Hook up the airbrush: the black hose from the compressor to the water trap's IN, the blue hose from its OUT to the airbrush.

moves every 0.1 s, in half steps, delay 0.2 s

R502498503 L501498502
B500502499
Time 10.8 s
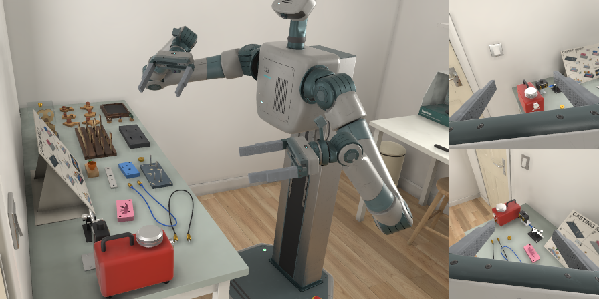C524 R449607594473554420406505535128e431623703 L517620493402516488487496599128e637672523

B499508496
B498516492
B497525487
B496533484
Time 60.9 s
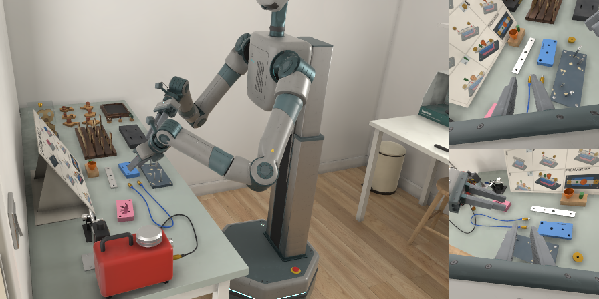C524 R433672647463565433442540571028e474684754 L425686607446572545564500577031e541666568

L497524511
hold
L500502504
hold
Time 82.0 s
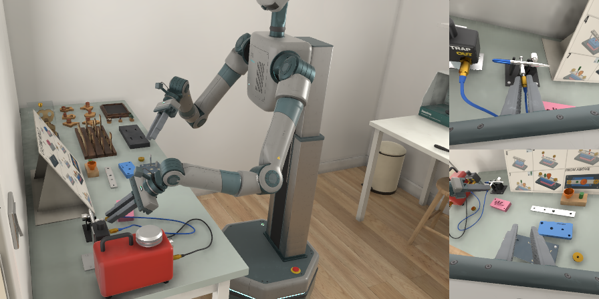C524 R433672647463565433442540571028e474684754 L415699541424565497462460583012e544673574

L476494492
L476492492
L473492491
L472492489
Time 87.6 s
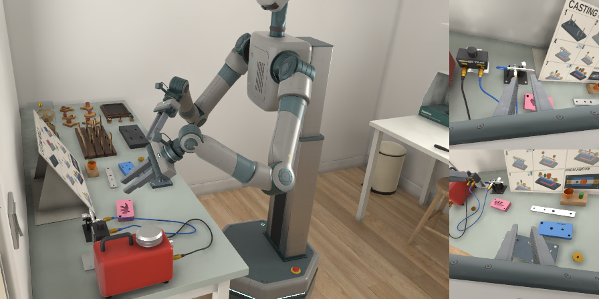C524 R433672647463565433442540571028e474684754 L429671545424565496462460583028e553668565

done
